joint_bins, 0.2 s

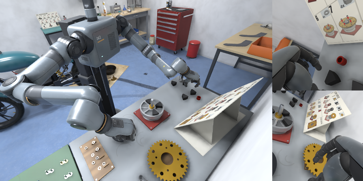R joints -8 78 10 110 96 -62 -28, 500 -420 190, 0 0 -100, 77 64 1, 20, tips 17 21 124, 26 72 125, 6 44 75, -13 40 66. L joints 42 19 -44 76 -2 -91 65, 672 153 93, -3 26 -97, -90 -43 -8, 28, tips 16 -16 123, 26 -77 125, 6 -44 75, -13 -40 66. Torso joints 733. Base. Camera 688 -622 668, -39 65 -66, 88 47 -6

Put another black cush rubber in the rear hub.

128 128 128 128 128 128 128 54 128 128 128 128 128 128 128 128 128 128 128 128 139 118 131 97 127 125 146 74 128 128 128 128 128 128 128 128 128 128 128 128 128 128 128 128
